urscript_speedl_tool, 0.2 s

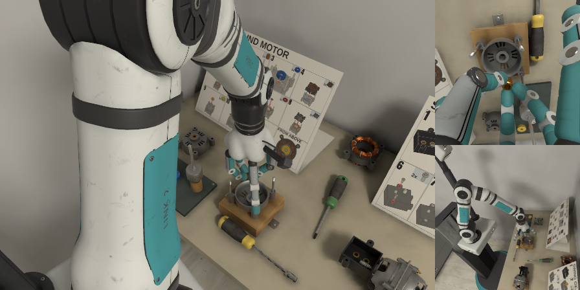R 33 655 528, 0 100 0, -97 0 23, 10, tips 0 -13 146, 95 -31 143, 8 11 146, -8 11 147, -90 -29 145. Base. Camera 817, -4 73 69, 100 6 0

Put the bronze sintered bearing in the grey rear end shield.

speedl(in_tool([-0.033, -0.014, 0.131, 0.00, 0.01, 0.03]), a=5)
rq_move(255)
set_thumb([0.000, 0.000, 0.000])
set_index([0.000, 0.000, 0.000])
set_middle([0.000, 0.000, 0.000])
set_ring([0.000, 0.000, 0.000])
set_little([0.000, 0.000, 0.000])
set_base([0.000, 0.000, 0.00])
